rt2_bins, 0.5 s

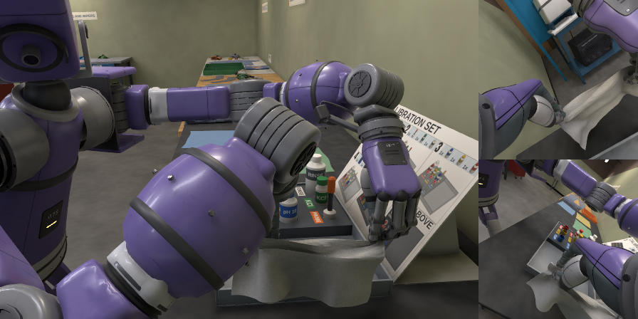R 466 -34 171, 0 0 -100, -34 94 1, 0, tips 20 49 120, 19 61 124, 4 43 123, -13 49 121. L 638 24 180, 0 0 -100, -34 94 0, 0, tips 15 -47 123, 22 -50 126, 3 -45 124, -12 -47 122. Base. Camera 589 -477 480, -29 89 -36, 95 30 -3

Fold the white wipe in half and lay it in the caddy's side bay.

0 128 126 96 128 128 128 255 128 128 128 128 128 128 128 128 128 128 128 128 126 133 95 128 128 128 255 128 128 128 128 128 128 128 128 128 128 128 128 128 128 128
